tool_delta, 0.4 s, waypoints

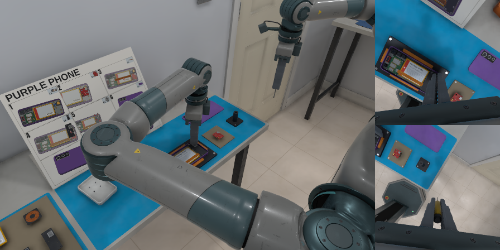R 320 546 849, 0 100 0, 40 0 92, 14. L 26 666 687, 0 100 0, 11 0 99, 3. Base. Camera 1545, 0 66 75, 100 0 0

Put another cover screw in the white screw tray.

R500500500500500500486 L500502501500500452501 B500500500
